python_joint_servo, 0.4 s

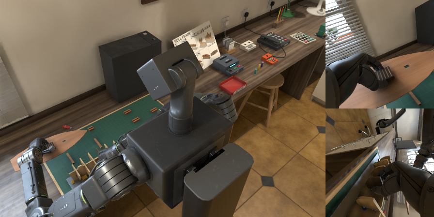R joints 57 17 -104 95 8 -37 17, 452 100 85, 57 2 -82, 2 100 4, 16, tips 13 25 105, 20 53 105, 5 53 105, -8 33 55, -18 33 50. L joints 25 44 -26 82 66 -34 7, 620 289 173, 26 -42 -87, -96 1 -29, 28, tips 12 -19 104, 20 -59 105, 6 -60 105, -8 -36 47, -18 -35 42. Torso joints 808. Base. Camera -316 366 1135, 57 -46 -68, -63 -78 0
right.servo_j([1.001, 0.295, -1.809, 1.654, 0.131, -0.642, 0.301])
right.gripper.move(0.016)
right.move_thumb(0.013, 0.025, 0.105)
right.move_index(0.020, 0.053, 0.105)
right.move_middle(0.005, 0.053, 0.105)
right.move_ring(-0.008, 0.033, 0.055)
right.move_little(-0.018, 0.033, 0.050)
left.servo_j([0.434, 0.766, -0.449, 1.429, 1.148, -0.586, 0.124])
left.gripper.move(0.028)
left.move_thumb(0.012, -0.019, 0.104)
left.move_index(0.020, -0.059, 0.105)
left.move_middle(0.006, -0.060, 0.105)
left.move_ring(-0.008, -0.036, 0.047)
left.move_little(-0.018, -0.035, 0.042)
torso.move(0.808)
base.move(0.000, 0.000, 0.000)

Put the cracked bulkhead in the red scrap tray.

right.servo_j([1.000, 0.297, -1.809, 1.655, 0.130, -0.642, 0.301])
right.gripper.move(0.000)
right.move_thumb(0.013, 0.033, 0.105)
right.move_index(0.020, 0.044, 0.106)
right.move_middle(0.005, 0.044, 0.105)
right.move_little(-0.017, 0.033, 0.050)
left.servo_j([0.433, 0.767, -0.448, 1.430, 1.147, -0.586, 0.125])
left.gripper.move(0.014)
left.move_thumb(0.014, -0.045, 0.095)
left.move_index(0.018, -0.045, 0.101)
left.move_middle(0.005, -0.049, 0.101)
left.move_ring(-0.009, -0.036, 0.047)
left.move_little(-0.018, -0.034, 0.043)
